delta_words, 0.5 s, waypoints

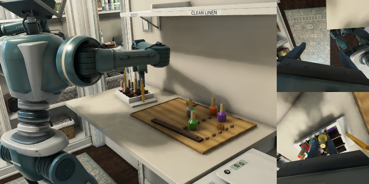R -10 407 1343, 0 100 0, 16 0 -99, 28. L -495 252 1371, 0 100 0, 30 0 -95, 110. Base. Camera 483, -2 32 95, 100 8 0

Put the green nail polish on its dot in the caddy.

R up 21 tipnear 1 open 2 L right 0 B500500500
